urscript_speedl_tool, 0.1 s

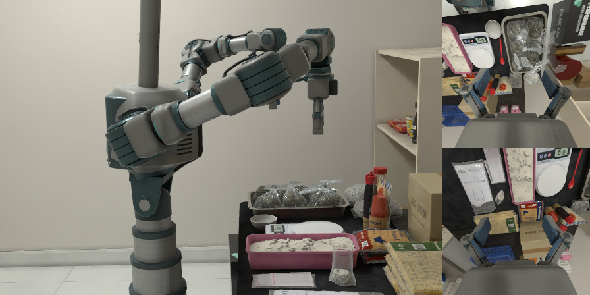R 234 261 1422, 0 100 1, 18 -1 98, 96. L 163 256 1850, 0 100 1, 18 -1 98, 96. Base. Camera 627, -1 20 98, 100 4 0

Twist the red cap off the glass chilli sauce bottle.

speedl(in_tool([0.004, 0.029, -0.002, 0.00, 0.00, 0.00]), a=5) # right
rq_move(0) # right
speedl(in_tool([0.004, 0.029, 0.009, 0.00, 0.00, 0.00]), a=5) # left
rq_move(0) # left
set_base([-0.023, 0.085, 0.21])
